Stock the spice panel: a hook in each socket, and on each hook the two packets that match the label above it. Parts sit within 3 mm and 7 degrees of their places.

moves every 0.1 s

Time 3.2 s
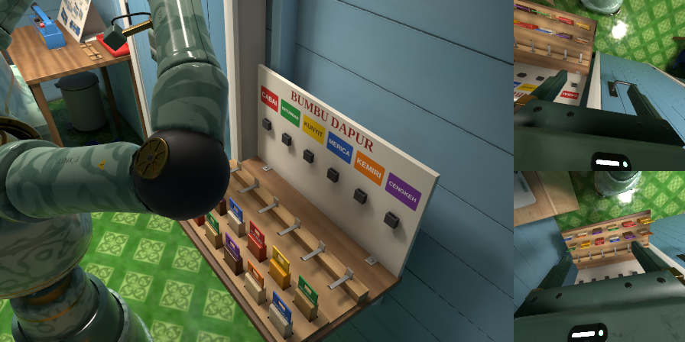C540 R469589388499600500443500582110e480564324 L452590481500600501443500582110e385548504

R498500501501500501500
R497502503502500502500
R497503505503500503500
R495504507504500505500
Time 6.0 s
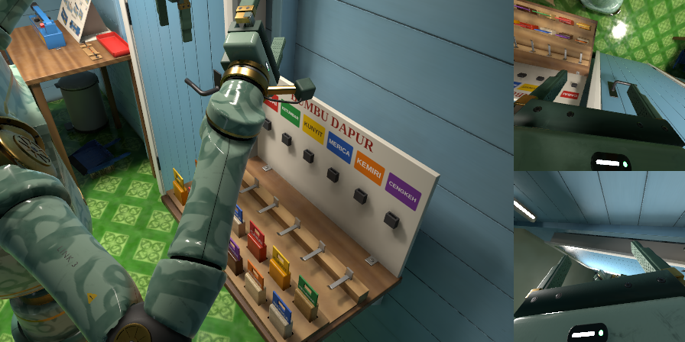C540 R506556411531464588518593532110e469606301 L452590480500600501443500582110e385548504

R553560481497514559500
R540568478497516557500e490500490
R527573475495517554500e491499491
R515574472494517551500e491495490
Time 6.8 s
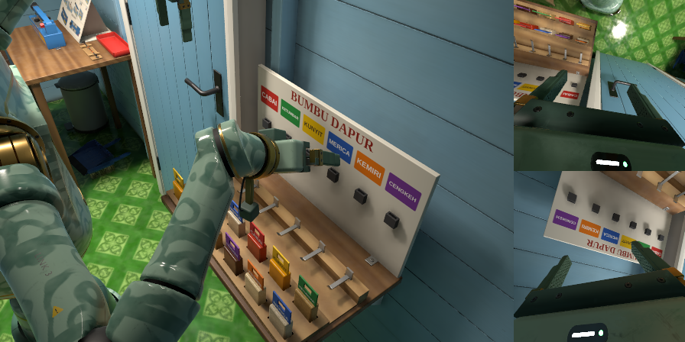C540 R518615388558559556419537545110e460604293 L452589480500600501443500582110e385548504

R478539466491518532500e497487495
R477530467491517528500e498487497
R478521469491517525500e499487497
R479514472492516521500e499488497
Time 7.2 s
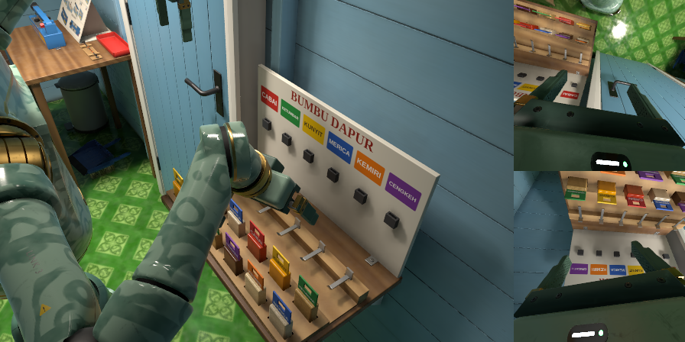C540 R510626375542583537422512561110e458600291 L452589480500600501443500582110e385548504

R480509474492515518500e499491497
R483504477493513515500e500493499
R485501480494511513500e500493499
R487500482494509511500e501493500
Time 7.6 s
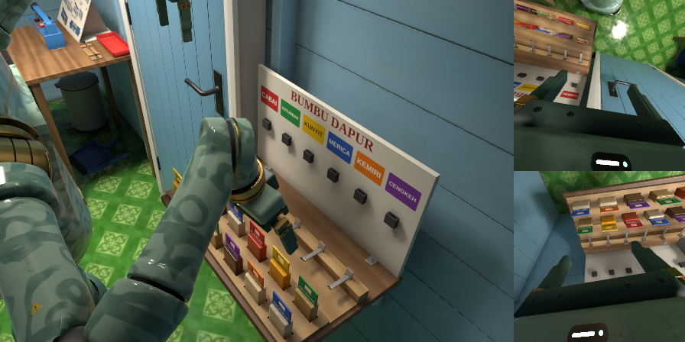C540 R501629364525595521435501576110e457598290 L452590480500600501443500582110e385548504

R489498485494508508500e502493501
R491498489496507506500e500494499
R494498491497505505500
R495498493497503504500
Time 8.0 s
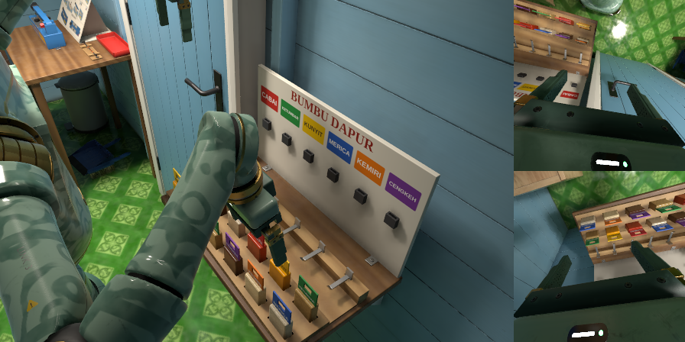C540 R498628359518597513442500582110e457596290 L452589480500600501443500582110e385548504

R497499496
hold
hold
R500500500500501500460 L499499501
R506505502500501500460 L499499507502499499500
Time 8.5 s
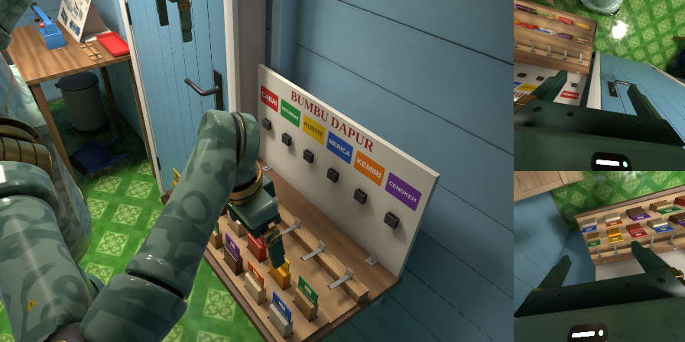C540 R498629359517598512443500582108e457596290 L452589481500600501443500582110e385548504

R515512505500500500460 L499499515504497498500
R525519510500500500460 L500498527507495497500
R533525513500500500460 L500498536509494497500
R537529514 L499498540510493497500
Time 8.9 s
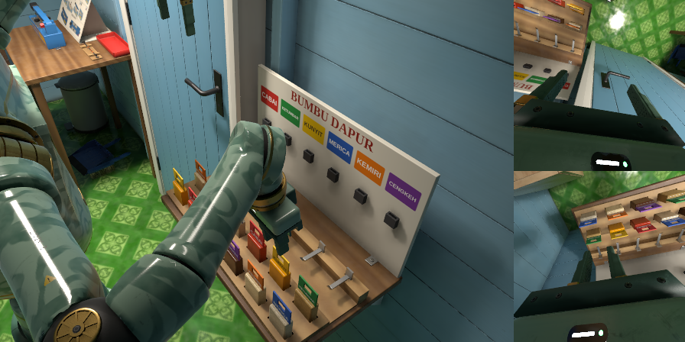C540 R508637363516598512444499583028e463589294 L452589492504599511438494578110e382548506

R538530514500500499500 L499497538510493496500
R539530514e524481528 L499497528507495497500
R539530514e525487533 L499498518505497498500
R538530515e525485539 L500499509
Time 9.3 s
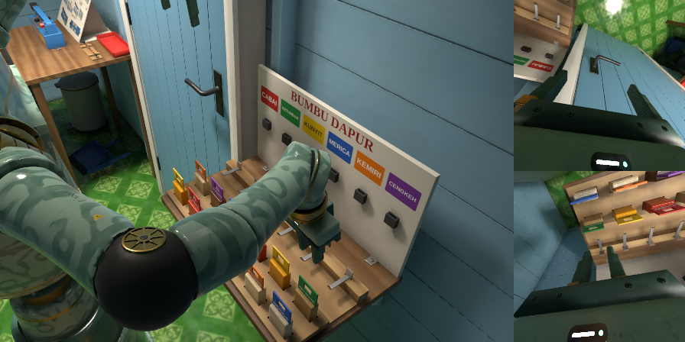C540 R525651369516598511444499583028e474580307 L452588505507597522431488572110e379549509

R537531514e524485544
R533535512500500498500e521491545 L499499500
R526539509e519502543
R516539505e514508534
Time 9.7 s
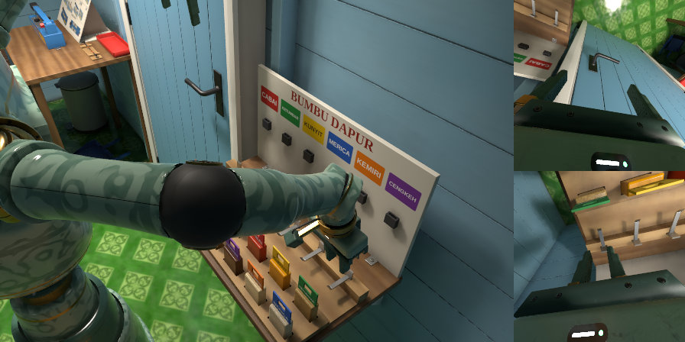C540 R539667375516598511444500583028e484576327 L452588506507597523431488572110e379549509

R507535502e510510525
R502525500e505509514
R500515500
R499506500
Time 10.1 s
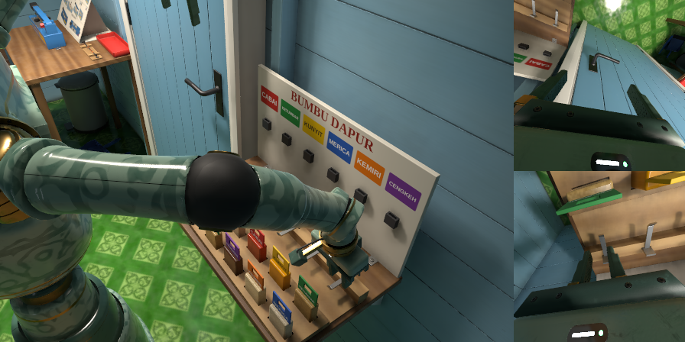C540 R541679375517598511445500583028e487580334 L452588505507597523431488572110e379549509

hold
hold
hold
R500500500
R500494500
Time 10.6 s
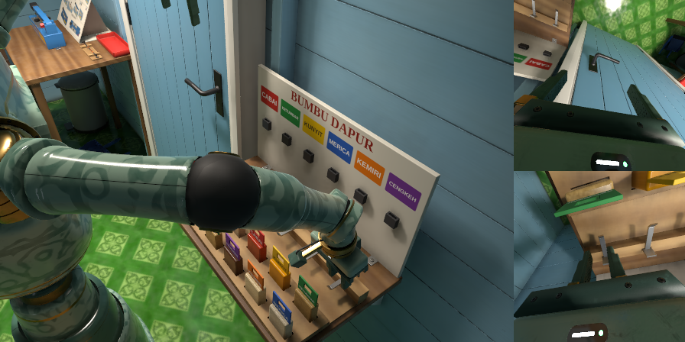C540 R542680375517598511445500583028e487581334 L452588505507597523431488572110e379549509

R500484500
R498471500
R497458499
R491451494
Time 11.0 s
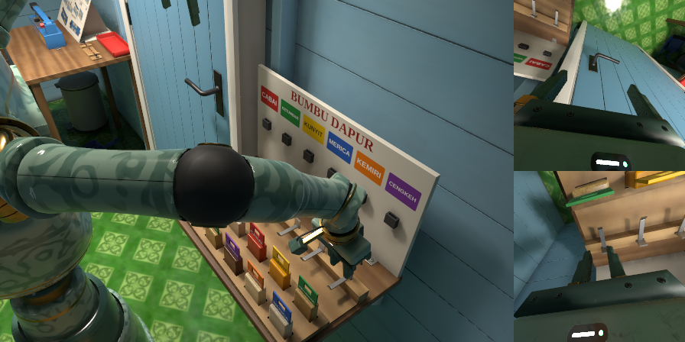C540 R541667375517598512444500583028e485574330 L452588505507597523431488572110e379549509

R481453488
R472459482500501501500
R465466478501501501500
R461471477
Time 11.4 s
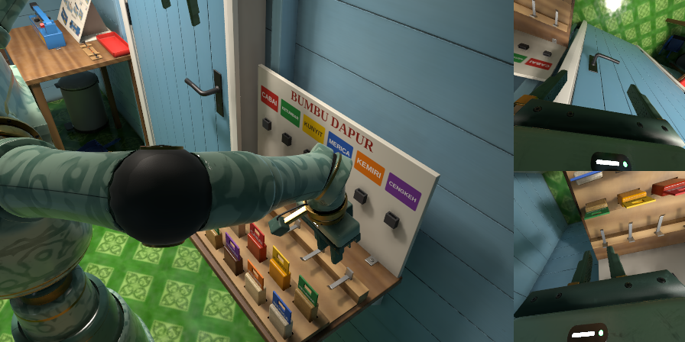C540 R530649368518598512445500584028e474564314 L452588505507597522431488572110e379549509

R461474477
R466478480500500501500
R475485486
R484491491
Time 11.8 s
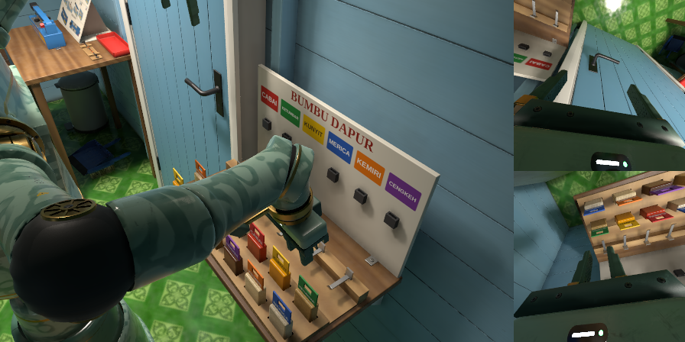C540 R515639359518597513445499583028e462565298 L452588505507597523431488572110e379549509

R492496496
hold
hold
hold
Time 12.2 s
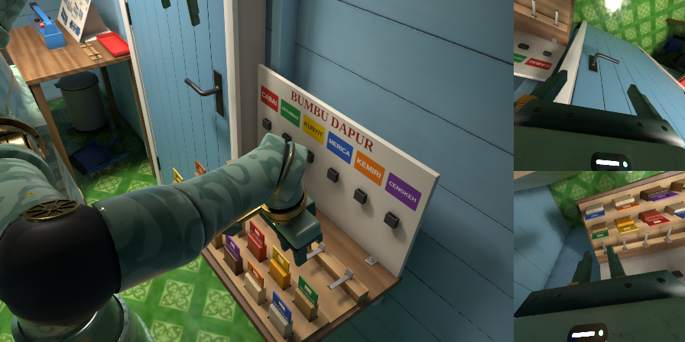C540 R514638358517598513445499583028e460564297 L452588505507597523431488572110e379549509

hold
hold
R500498499
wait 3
R500500500
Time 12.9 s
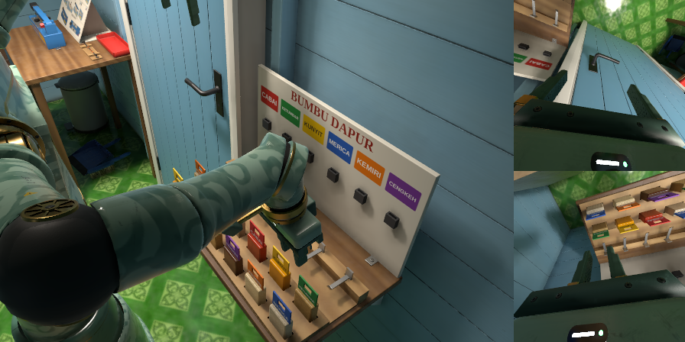C540 R514638358517598513445499583028e460564297 L452588505507597523431488572110e379549509

R503501497501501500500
R509502491502503499500e499514493
R516506486503505498500e498525488
R521512483503506498500e500535488
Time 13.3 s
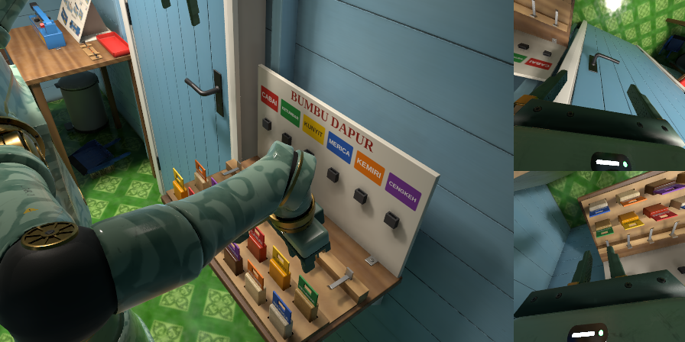C540 R518639355519597515448497586028e460570294 L452588505507597523431488572110e379549509

R523518484503507499500e503545491
R523525489503506500500e506552496
R523531498503504501500
R522533511e516554516
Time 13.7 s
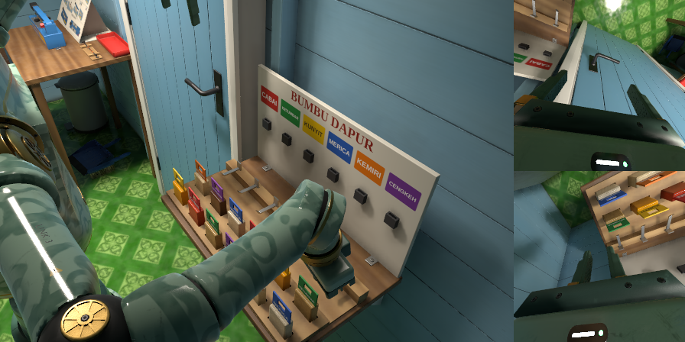C540 R527647350521596518455493589028e462592293 L452588505507597523431488572110e379548509

R520534523500499502500e520552526
R519529535498497502500e523544535
R516521541496495500500e523532539
R513513542496493499500e521522539
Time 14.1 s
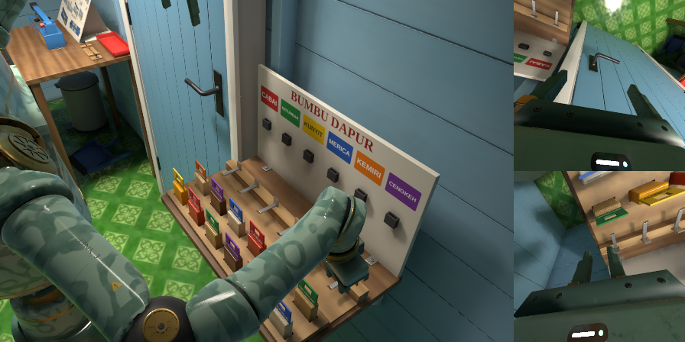C540 R537662363517597517452492587028e472611308 L452588505507597523431488572110e379549509

R511506538496493498500e518514536
R508502531496495498500e514508529
R505500521497497498500
R502499510499498499500
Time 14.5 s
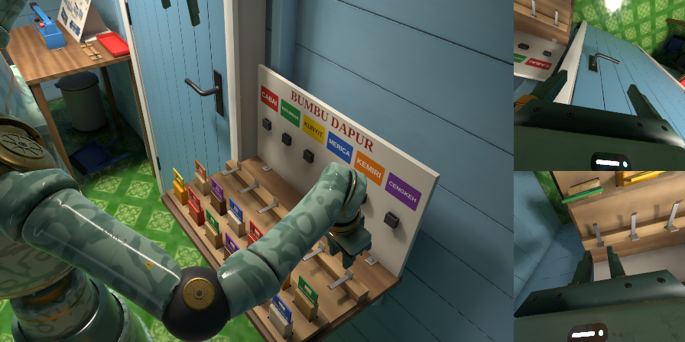C540 R541664377517598513445498584028e479616321 L452588505507597523431488572110e379549509

hold
R499499500
hold
hold
hold
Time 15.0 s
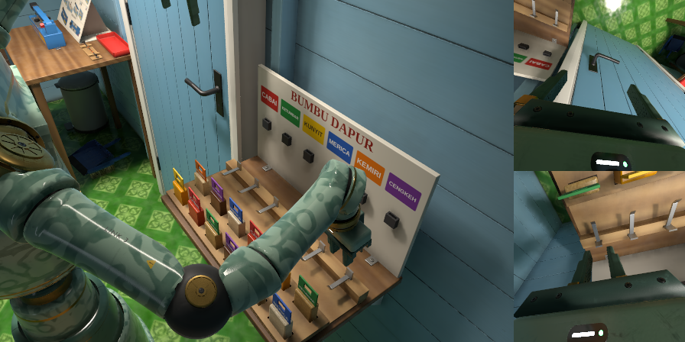C540 R541664378517598514445498583028e479616321 L452588505507597523431488572110e379549509

R500508499
R500519498
R500530498
R500536497499500499500
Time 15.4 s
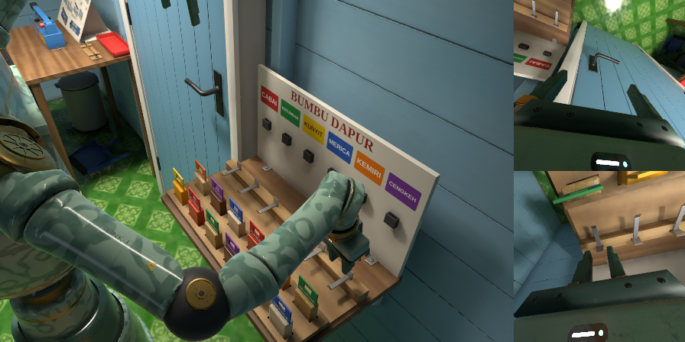C540 R542672377517598514445498583028e478619322 L452588505507597523431488572110e379549509

R500535498
R499528499
R499521499
R499515500
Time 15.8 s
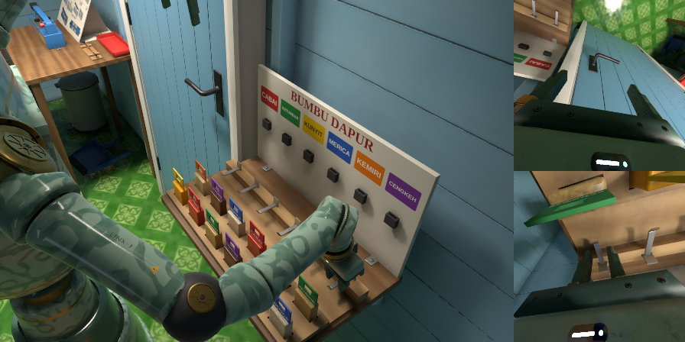C540 R542685377518598513445499583028e477624324 L452588505507597523431488572110e379549509

R499510500
R500506500
R500503500
hold
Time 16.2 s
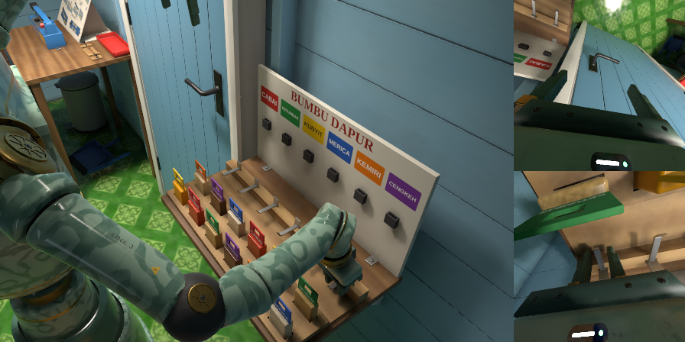C540 R542689377518598513445499583028e476625325 L452588505507597523431488572110e379549509

hold
R499499500500499500472
hold
hold
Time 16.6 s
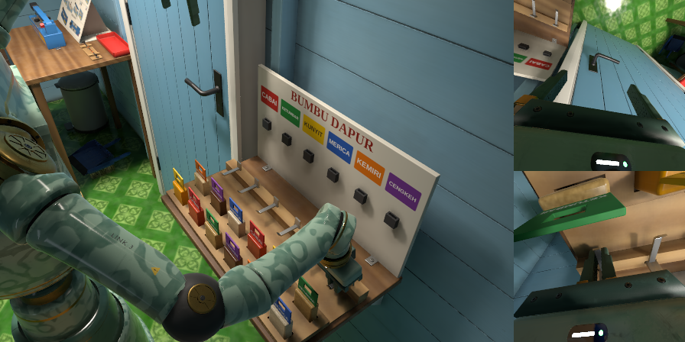C540 R542689377518598513444499583009e476625324 L452588505507597523431488572110e379549509

hold
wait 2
R500490500
R500479500
R501465501
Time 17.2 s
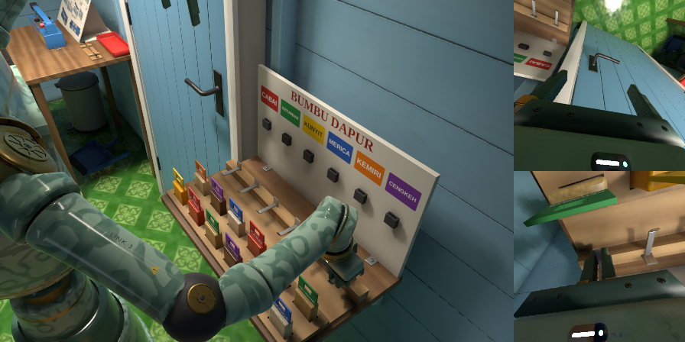C540 R542682377518598513444499583009e477624323 L452588505507597523431488572110e379549509

R503455502
R509451506
R516452511
R521455515
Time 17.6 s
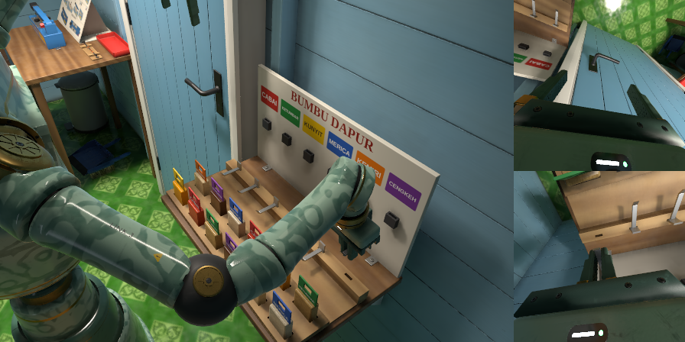C540 R547661380518598513444499583009e481617326 L452588505507597523431488572110e379549509

R524457517
R526462519
R527469519
R524483517499500499500
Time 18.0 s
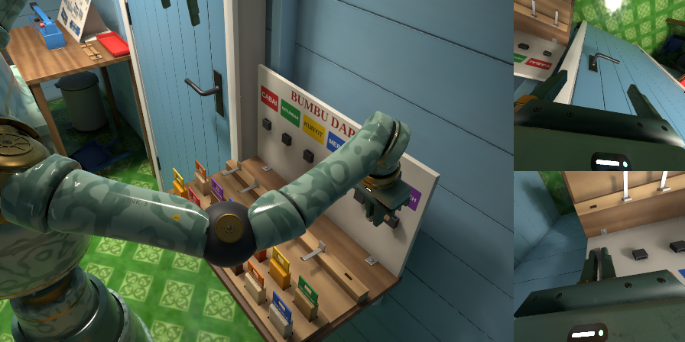C540 R559646388517598514444498583009e488609343 L452588505507597523431488572110e379549509

R518496513
R510502507
R503503501
R500503499
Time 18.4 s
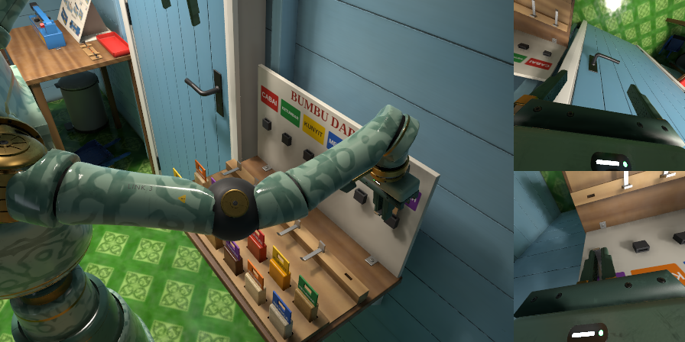C540 R563647391518598513444500583009e489605352 L452588505507597523431488572110e379549509

R500502499
hold
R499500500
hold
hold
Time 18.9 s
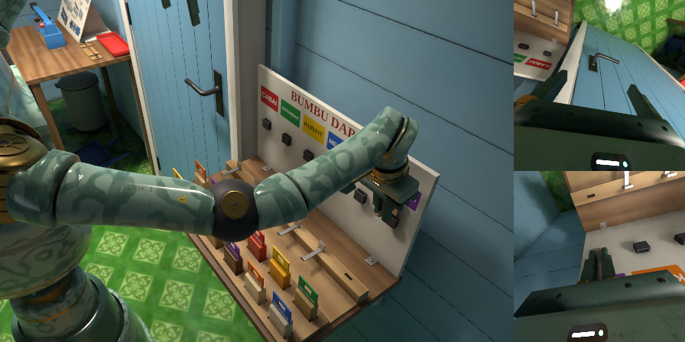C540 R563648391518598513444500583009e489606352 L452588505507597523431488572110e379549509

hold
R500500500
R500501500
R501501500
R501501499
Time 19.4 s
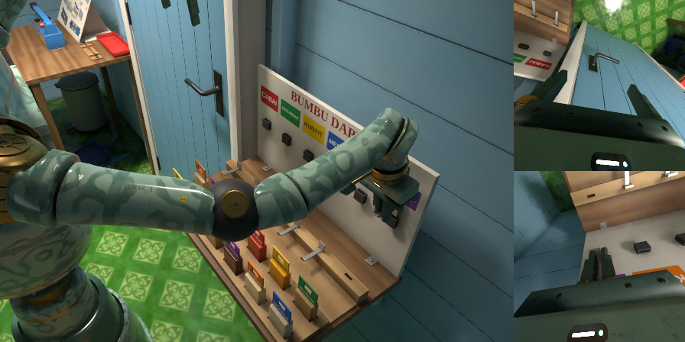C540 R563648391518598513444499583009e489606352 L452588505507597523431488572110e379549509

R500501499
R499502500
R499502500
R499502500
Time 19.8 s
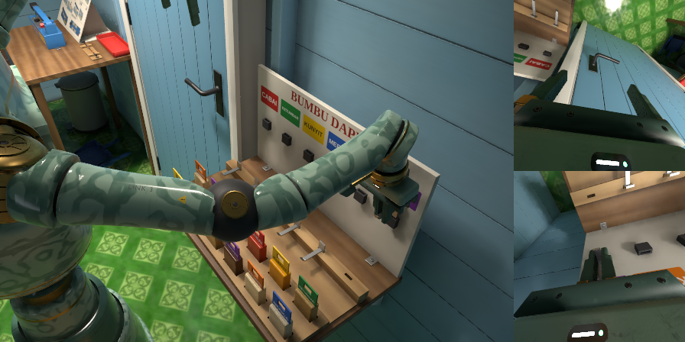C540 R563650391518598513444500583009e489606352 L452588505507597523431488572110e379549509

R500502499
R500502499
R499502499
R499503499
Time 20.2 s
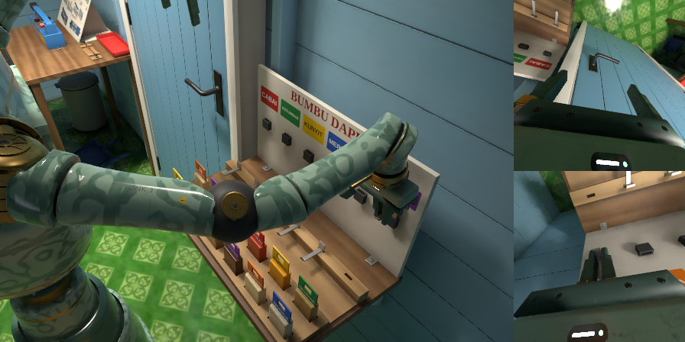C540 R563651391518597513444499583009e489607352 L452588505507597523431488572110e379549509

R499505499
R499505499
R499505499
R499505499
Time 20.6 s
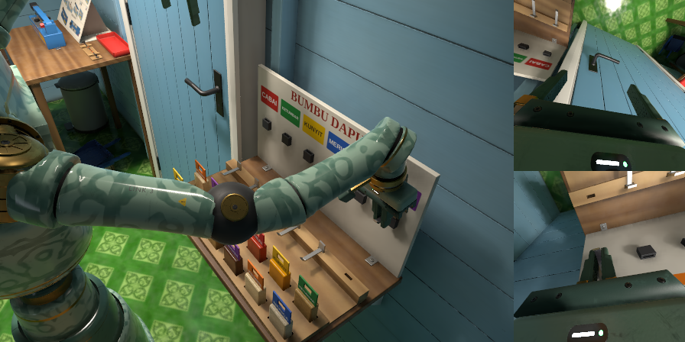C540 R563653391518597513444499583009e489608352 L452588505507597523431488572110e379549509

R499505499
R499505499
R499505499
R499504499
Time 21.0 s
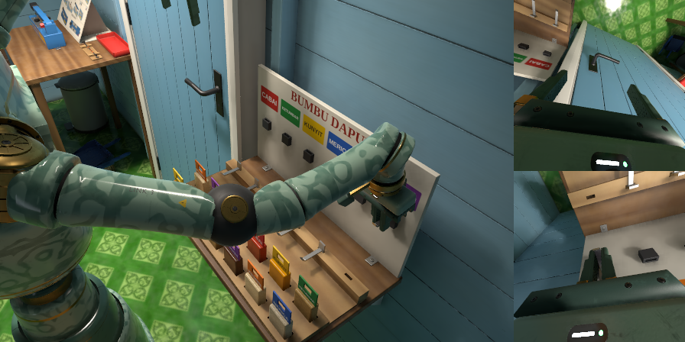C540 R563655391518597513444499583009e488609352 L452588505507597523431488572110e379549509

hold
hold
R499501499499500500519
hold
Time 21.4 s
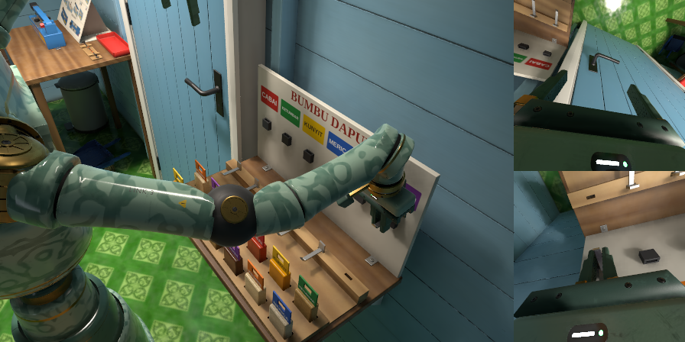C540 R563656391518598513444500583027e488609352 L452588505507597523431488572110e379549509

R499499500
hold
R499499500
R494499496
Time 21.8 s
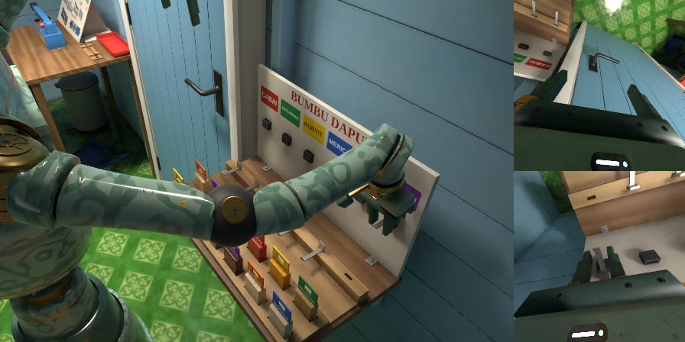C540 R563656391518598512444500583028e488609352 L452588505507597523431488572110e379549509

R486499491
R475501488501500500500
R464505488
R458513498
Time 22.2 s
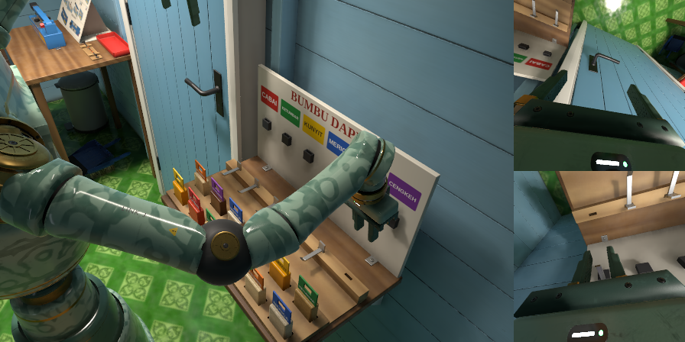C540 R552657386519597513444500583028e485615336 L452588505507597523431488572110e379549509

R458521512501500501500
R461526520
R464529520501501501500
R471532514
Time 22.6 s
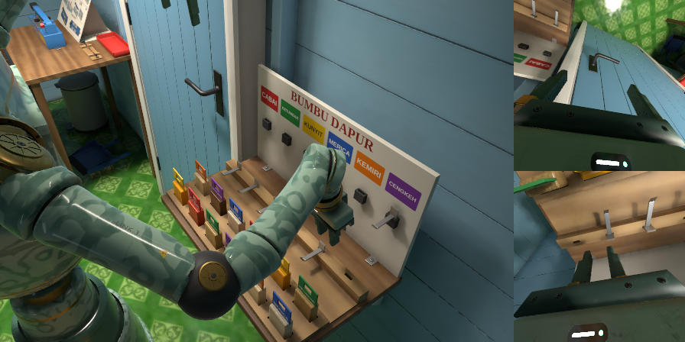C540 R535668393518597513445499583028e480621329 L452588506507597522431488572110e379549509

R480532507
R488525503
R495516500
R498508499
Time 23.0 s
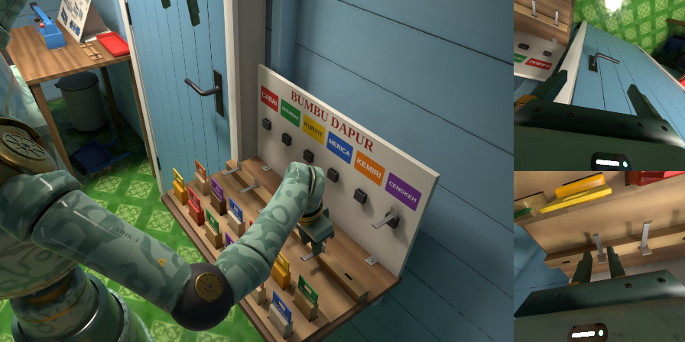C540 R530679395518597513445499583028e478626329 L452588505507597523431488572110e379549509

hold
hold
R500506500
R500514500
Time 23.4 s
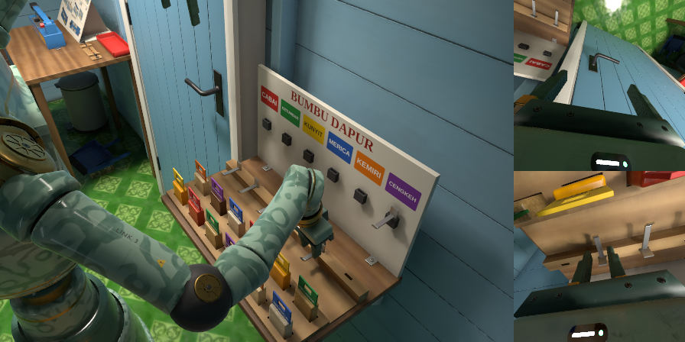C540 R530681395518597513445499583028e478626329 L452588505507597523431488572110e379549509

R499516500
R500513499
R500509499500499500500
R499506499
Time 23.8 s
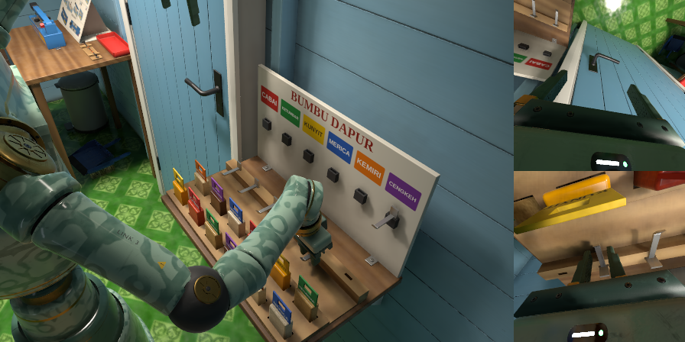C540 R530687395517598514444498583028e477629330 L452588505507597523431488572110e379549509

R499503500
hold
hold
R500499500500500500472
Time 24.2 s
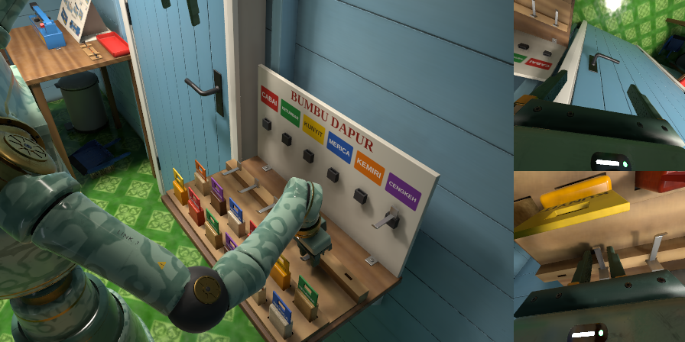C540 R530688395517598514444498583028e476629330 L452588505507597523431488572110e379549509

hold
hold
hold
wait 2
R500490500
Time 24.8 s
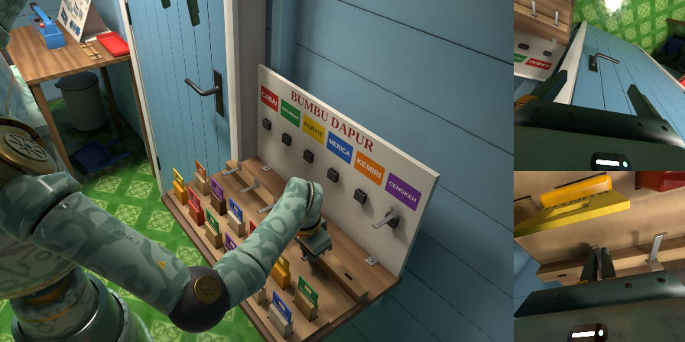C540 R530688395517598514444498583009e476629330 L452588505507597523431488572110e379549509

R500479500
R501466500
R502456502
R509452507
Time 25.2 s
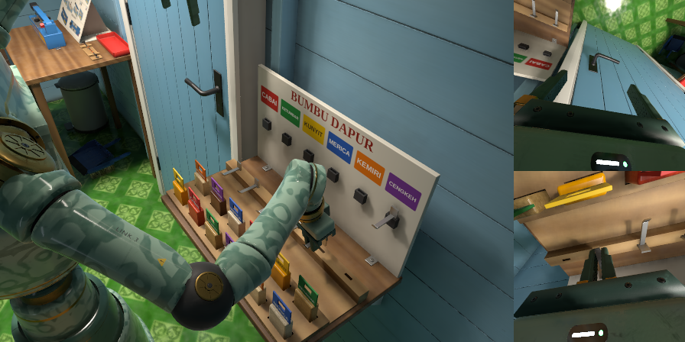C540 R530674395518597514444499583009e479624329 L452588505507597523431488572110e379549509

R516453512
R521455516
R524457517
R527462519
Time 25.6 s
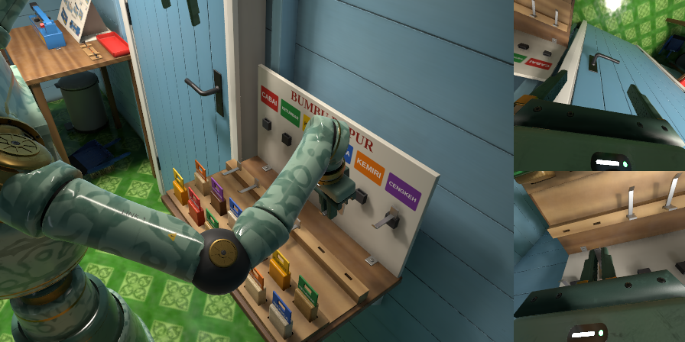C540 R539655402517598514444498583009e485616339 L452588505507597523431488572110e379549509

R528470520
R524484517500499499500
R518496513
R509502507500500499500
